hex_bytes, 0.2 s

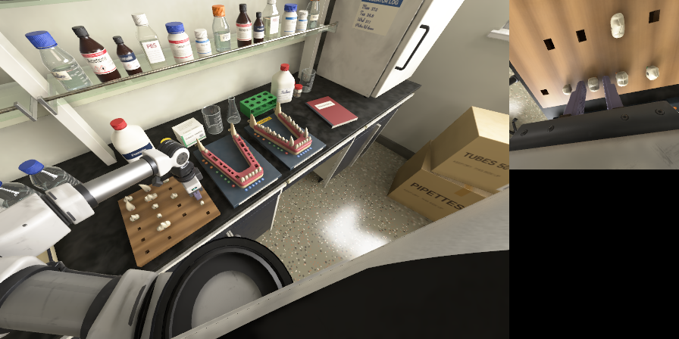R -226 573 327, 0 100 0, -61 0 79, 30. Base. Camera 610, 0 79 61, 100 0 0

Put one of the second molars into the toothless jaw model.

800800800800800800E47800800800
